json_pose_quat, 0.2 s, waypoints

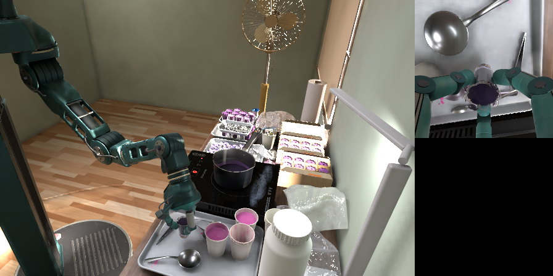R 356 -526 71, 0 0 -100, -5 100 0, 30, tips 0 -23 152, 19 11 152, -22 13 152. Camera 145 -1061 687, 41 77 -50, 89 -46 1
{"arm": {"position": [0.356, -0.526, 0.071], "rotation": [0.002, -0.024, 1.000, 0.002], "gripper": 0.030, "thumb": [0.000, -0.023, 0.152], "index": [0.019, 0.011, 0.152], "middle": [-0.022, 0.013, 0.152]}}

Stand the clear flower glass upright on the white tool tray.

{"arm": {"position": [0.356, -0.527, 0.060], "rotation": [0.003, -0.024, 1.000, 0.002], "gripper": 0.016, "thumb": [0.000, -0.011, 0.147], "index": [0.002, 0.001, 0.144], "middle": [-0.007, 0.004, 0.145]}}
